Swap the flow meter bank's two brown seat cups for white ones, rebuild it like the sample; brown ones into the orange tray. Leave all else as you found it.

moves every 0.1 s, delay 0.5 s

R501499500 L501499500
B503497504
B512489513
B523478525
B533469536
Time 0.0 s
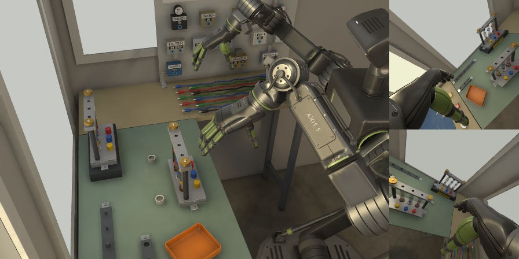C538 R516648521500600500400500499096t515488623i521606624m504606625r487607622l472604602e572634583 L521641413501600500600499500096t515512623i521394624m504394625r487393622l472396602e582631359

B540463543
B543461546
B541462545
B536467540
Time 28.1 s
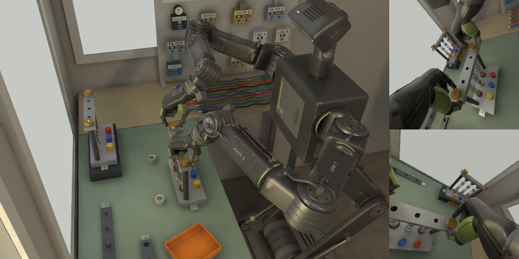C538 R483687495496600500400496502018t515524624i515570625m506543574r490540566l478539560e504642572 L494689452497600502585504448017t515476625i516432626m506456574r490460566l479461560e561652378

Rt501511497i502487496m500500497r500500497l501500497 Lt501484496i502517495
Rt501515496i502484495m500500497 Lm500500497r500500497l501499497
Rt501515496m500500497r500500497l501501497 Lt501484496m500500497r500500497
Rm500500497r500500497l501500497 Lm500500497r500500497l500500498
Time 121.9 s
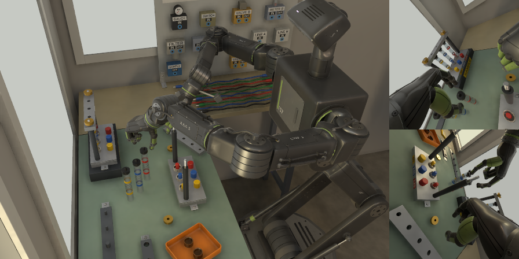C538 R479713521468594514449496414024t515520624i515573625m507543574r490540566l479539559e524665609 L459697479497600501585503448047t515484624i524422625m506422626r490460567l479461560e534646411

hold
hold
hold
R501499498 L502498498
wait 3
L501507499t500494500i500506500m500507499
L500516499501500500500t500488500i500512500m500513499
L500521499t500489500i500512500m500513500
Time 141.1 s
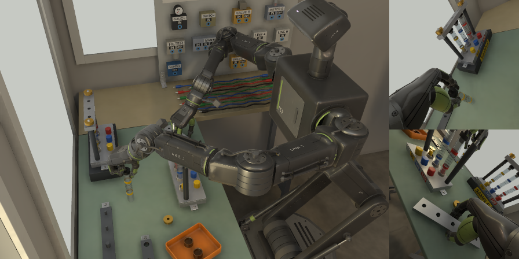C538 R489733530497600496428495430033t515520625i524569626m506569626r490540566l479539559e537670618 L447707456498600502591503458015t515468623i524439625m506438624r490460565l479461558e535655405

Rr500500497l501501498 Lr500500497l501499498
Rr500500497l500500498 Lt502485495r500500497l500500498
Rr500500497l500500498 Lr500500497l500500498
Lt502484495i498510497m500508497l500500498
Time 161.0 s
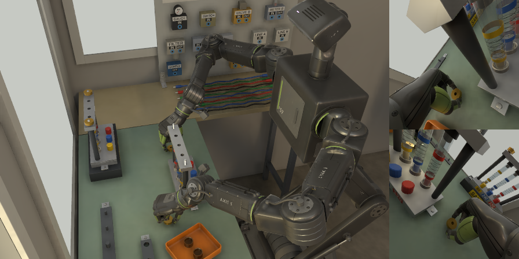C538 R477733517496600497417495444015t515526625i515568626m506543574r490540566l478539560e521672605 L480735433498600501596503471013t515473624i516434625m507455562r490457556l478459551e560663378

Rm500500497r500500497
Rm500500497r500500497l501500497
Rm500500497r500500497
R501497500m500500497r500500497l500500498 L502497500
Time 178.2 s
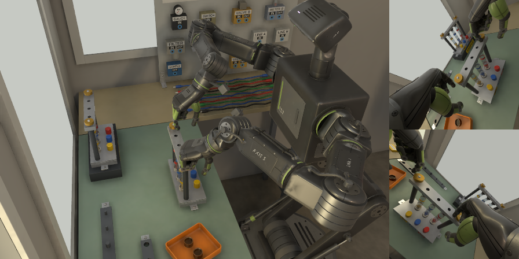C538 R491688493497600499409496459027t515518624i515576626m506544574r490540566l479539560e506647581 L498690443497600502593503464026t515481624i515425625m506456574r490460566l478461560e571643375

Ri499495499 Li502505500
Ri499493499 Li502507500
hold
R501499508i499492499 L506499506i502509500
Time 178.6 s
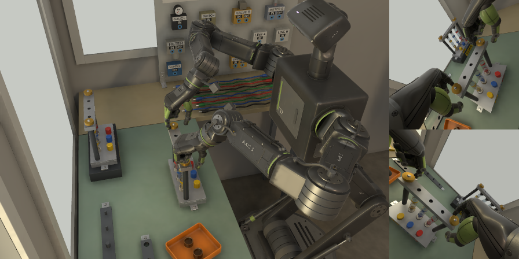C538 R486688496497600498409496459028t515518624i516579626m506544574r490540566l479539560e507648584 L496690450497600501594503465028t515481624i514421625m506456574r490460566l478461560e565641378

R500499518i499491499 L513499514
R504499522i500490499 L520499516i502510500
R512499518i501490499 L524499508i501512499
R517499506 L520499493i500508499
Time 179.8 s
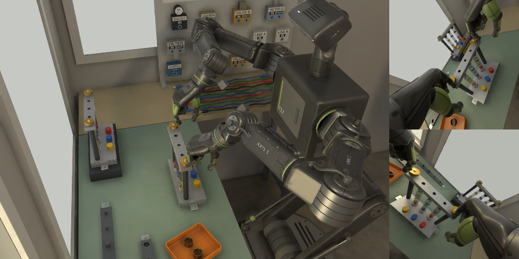C538 R493688497496600498409496459024t515518624i515570625m507544574r490540566l479539560e508646585 L504690445497600501593503464024t515481624i516427625m506456574r490460566l478461560e573643374

R492498526 L511499527i500501500
R500499528i498495500 L519499523i502505500
R512499522i499492499 L523499512i502509500
R519498509 L521498497i501509500
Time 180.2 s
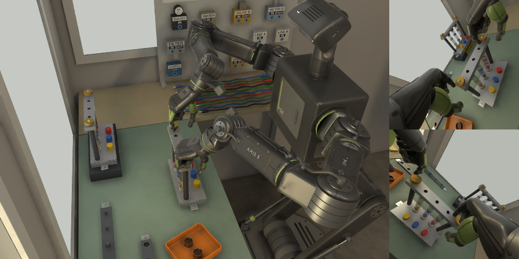C538 R488688494497600498409496459027t515518624i515577625m506544574r490540566l479539560e507647583 L497690446497600501593503464026t515481624i515424625m506456574r490460566l478461560e568643376

R521499493i500499500 L513499482i500502500
R517500481i500501500 L503500474i500499500
R511500474 L492500473
R502499475 L485499479
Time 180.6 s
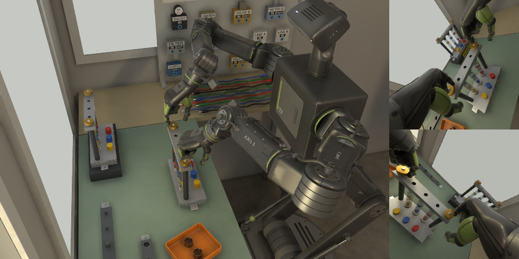C538 R486688503497600498409496459027t515518624i514577626m506544574r490540566l479539560e510648590 L501690455497600501593503464027t515482624i515422625m506456574r490460566l478461560e564640379

R492499482i500502500 L481499490i499497500
R484499493 L483499505e487495507
R481499507 L489499518
R483499519 L498498525
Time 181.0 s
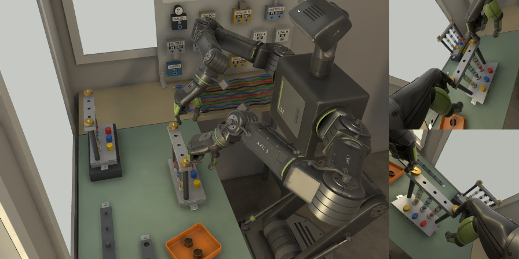C538 R494688499496600498409496459026t515518624i515573625m506544574r490540566l479539560e510647589 L505690447497600501593504464025t515482624i516427625m506456574r490460566l478461560e571642375

R490499526i500499500 L508498527
R499500529 L517499525i502503500
R511499524i500493500 L523499516i502508500
R519498511 L521499506i502510500
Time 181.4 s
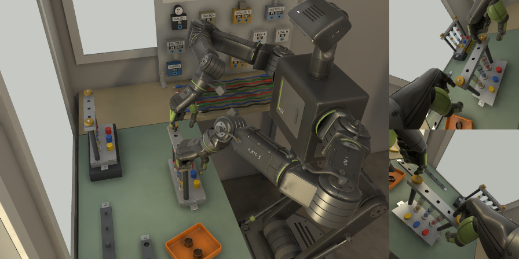C538 R488688494497600498409496459027t515518624i515576625m506544574r490540566l479539560e507647582 L497690446497600501593503464026t515481624i515424625m506456574r490460566l478461560e568642376

R521498495i500499500 L511499499i500504500
R518500482i500501500 Li499500500
R511500475 Li499498500
R503499475
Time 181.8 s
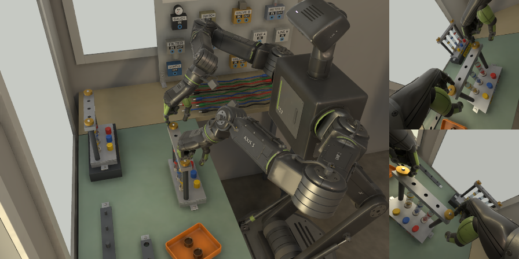C538 R487688504497600498409496459027t515518624i515576625m506544574r490540566l479539560e511649592 L502690455497600501593503464027t515482624i515423625m506456574r490460566l478461560e565640378

R494499480i500502500e492495480
R487499491
R482499504
R482499516
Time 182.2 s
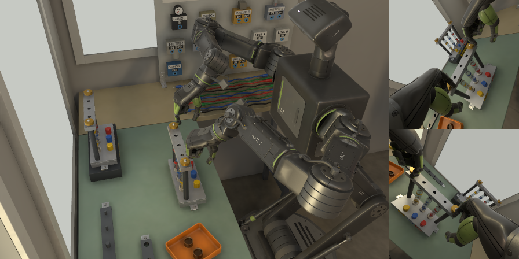C538 R494688500496600498409496459026t515518624i515573625m506544574r490540566l479539560e510648589 L504690454497600501593503465025t515482624i515426625m506456574r490460566l478461560e566640378

R487499525
R496500529
R508500525i499493500
R517499514i499493500
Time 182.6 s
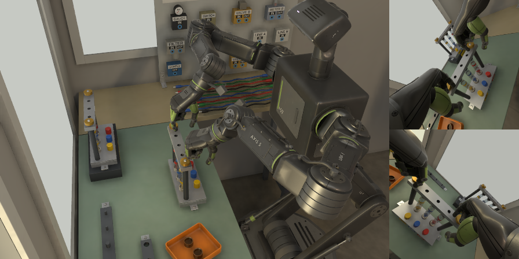C538 R489688493497600498409496459027t515518624i515575625m506544574r490540566l479539560e506647582 L504690454497600501593503464026t515481624i515425625m506456574r490460566l478461560e566640378

R521499499i500497500
R520499485i501500500
R514499475i500501500
R505499474i500502500
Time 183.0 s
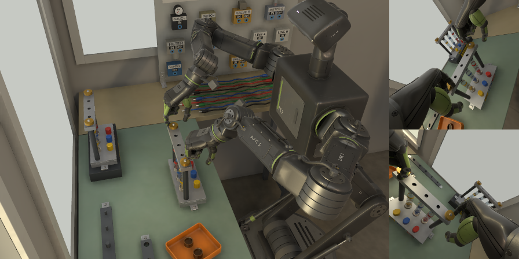C538 R486688502496600498409496459028t515518624i515579625m506544574r490540566l479539560e510648589 L504690454497600501593503464026t515481624i515425625m506456574r490460566l478461560e566640378

R495499479
R487499489
R482499502
R482499515
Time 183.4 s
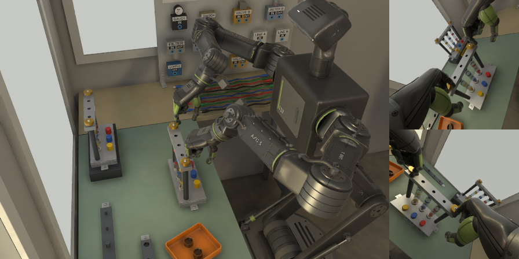C538 R494688500496600498409496459025t515518624i515573625m506544574r490540566l479539560e510648590 L504690455497600501593503464026t515481624i515425625m506456574r490460566l478461560e566640378

R487499524
R495500529
R507500526i499493500e513499523
R512499517i500493500e509499514
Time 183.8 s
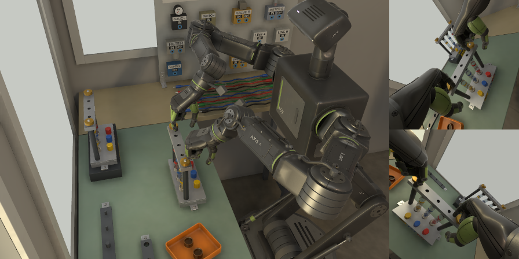C538 R489688493497600498409496459027t515518624i515575625m506544574r490540566l479539560e506647582 L504690454497600501593503464026t515481624i515425625m506456574r490460566l478461560e566640378

R508499507i500497500e504500506
Ri500500499
Ri500501500
hold
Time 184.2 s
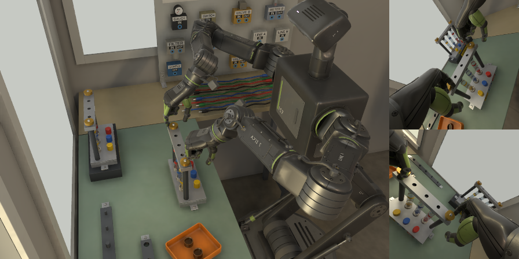C538 R486688502497600498409496459028t515518624i515579626m506544574r490540566l479539560e510649589 L504690454497600501593503464026t515481624i515425625m506456574r490460566l478461560e566640378

R502498500 L501499500
R504498498 L501499498
R504499496 L501499495
R504499495 L501499494
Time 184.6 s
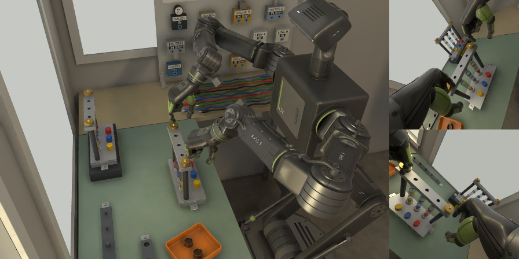C538 R488688505496600498409496459026t515518624i515574625m506544574r490540566l479539560e512648593 L504690454497600501593503465026t515481624i515425625m506456574r490460566l478461560e566641378

R504499495 L500499494e505497498
R505499495 L500499493e505498498
R506499494 L500499492
R506499492i502500500 L499499490
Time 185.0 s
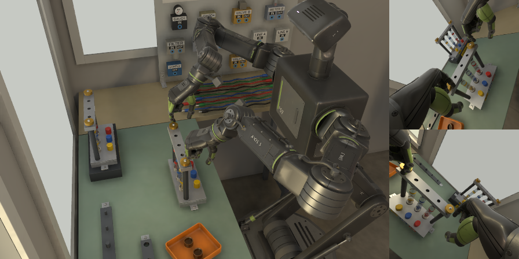C538 R489688504496600498409496459027t515518624i515575626m506544574r490540566l479539560e512648592 L504690453497600501593503464026t515481624i515425625m506456574r490460566l478461560e567641377

R506500490 L498499489
R505500489 L497499488
R504500489i502504500 L496499487
R503500488 L495499488i496495500
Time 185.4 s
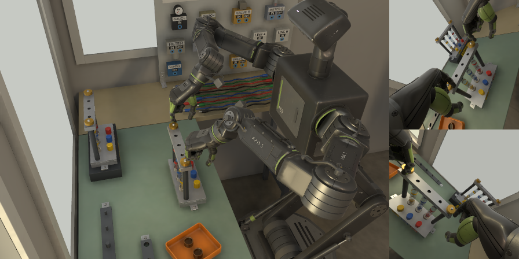C538 R490688503496600498409496460027t515518624i514575626m507544574r490540566l479539560e511648591 L504690452497600501593503464026t515481624i516424626m506456574r490460566l478461560e568640377

R502500489i502508501 L495500490i496492500
R500500492i501510502 L495501492i496490501
R500500494i500511502 L495501494i496489501
R500500495i499511501 L495500495i497489501
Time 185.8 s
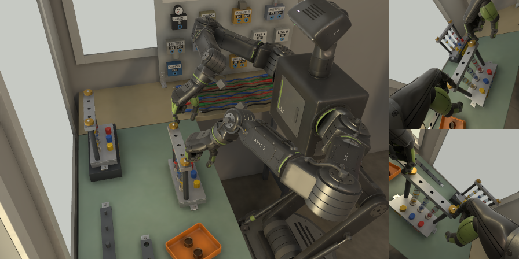C538 R492688502496600498408496460024t515518624i514570625m507544574r490540566l479539560e510647589 L504690450497600501593503463023t515481624i517430625m506456574r490460566l478461560e570641376

R499500495i499511501 L494500495i498488501
R498500496i499508500 L495500497i498490500
R499499498 L497500499i499491500
Ri498503500
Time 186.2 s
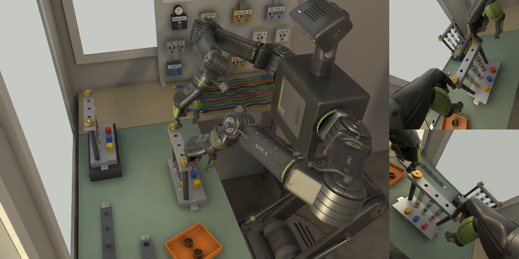C538 R493688497496600498409496459024t515518624i517571625m506544574r490540566l479539560e508646585 L503690446497600502593504464023t515481624i514430625m506456574r490460566l478461560e572642374

Ri498500500 Li501500500
Ri498499500 Li501502500
Ri499497499 Li501504500
Ri499496499 Li501505500
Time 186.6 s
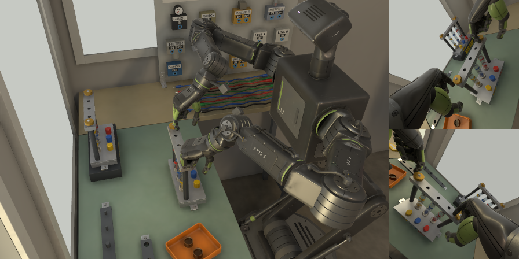C538 R493688495496600498409496459029t515518624i516580626m506544574r490540566l479539560e507646583 L501690444497600502593504464028t515481624i513419625m506456574r490460566l478461560e572643374

Ri499496499 L501499502i501505500
Ri499496500 L501499503i501504500
Li501504500
Ri499496500
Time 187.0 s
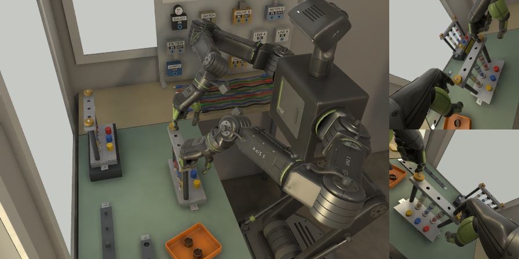C538 R493688495496600498409496459030t515518624i515581626m506544574r490540566l479539560e507646583 L501690444497600501593503465029t515482624i513418625m506456574r490460566l478461560e572643374

Ri500497500 Li502503500
hold
R498500499 L498499502i501503500
R494500494 L491499501i501503500
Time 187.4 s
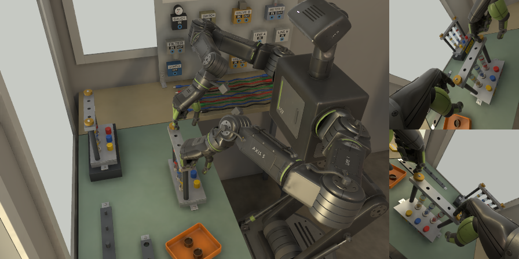C538 R493688495496600498409496459027t515518624i515577625m506544574r490540566l479539560e507646583 L501690444497600501594503465027t515482624i514423625m506457574r490460566l478461560e572643374

R489499496i499501500 L489499506
R484499505i500502500 L491499516
R484499516 L499499525i500496501
R489499526 L509499530i501497500
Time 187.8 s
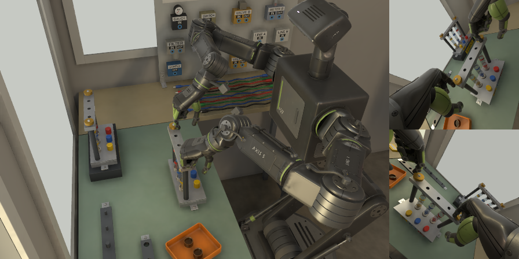C538 R493688495496600498409496459026t515518624i515573625m506544574r490540566l479539560e507646583 L501690444497600501594503465026t515482624i515425625m506457574r490460566l478461560e571643374

R499499530 L519499528i503501500e494492506
R511499525 L524499516i503508500
R513498513i500497500 L519498503i501505500
Ri500499500 L508499497i499501500
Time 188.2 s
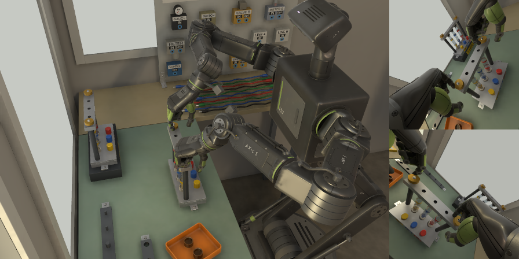C538 R487688495497600498409496458027t515518624i516577626m506544574r490540566l479539560e507647584 L497690447497600501594503466026t515482624i514424626m506456574r490460566l478461560e566642377

hold
R499500499 Li499499500
L501500501
R503499501 L502499500
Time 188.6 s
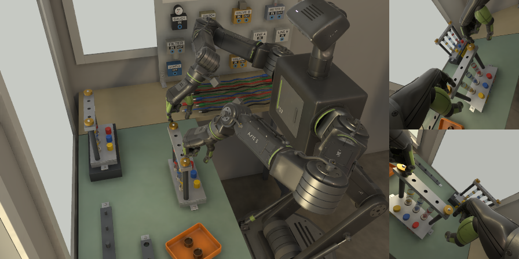C538 R488688505496600498409495459027t515518624i515576625m506544574r490540566l479539560e512649593 L504690456496600501593504464025t515482624i516425626m506456574r490460566l478461560e566639378

R504498498 L502498497
R504498495 L501498495
R504499495 L500499494
R504499495 L500500494
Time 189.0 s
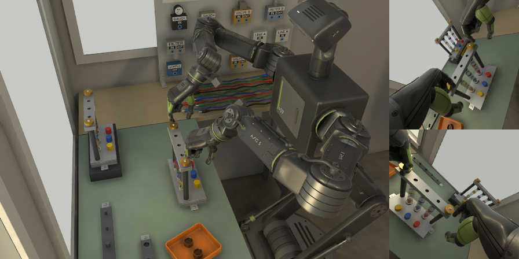C538 R488688504497600498409496459026t515518624i515575625m506544574r490540566l479539560e512649593 L504690455497600501593503464026t515482624i515425626m506456574r490460566l478461560e566639378

R505499495 L500500494
R506499494 L500499493
R506499492i502500500 L499500491
R506499490i502499500 L499500489i498500499
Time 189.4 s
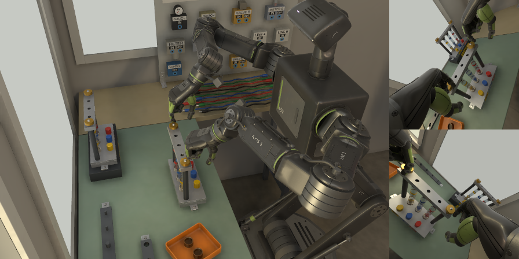C538 R489688503496600498409496459026t515518624i515575625m506544574r490540566l479539560e511648592 L504690453497600501593503465026t515482624i515425626m506456574r490460566l478461560e567640377

R506499489 L498500488
R501499497500500500500i503498500 L501500497500500500500 B500500500
R501499497500498500500 L502499498500499500500
Ri503498500 L501499497500498500500i496499500
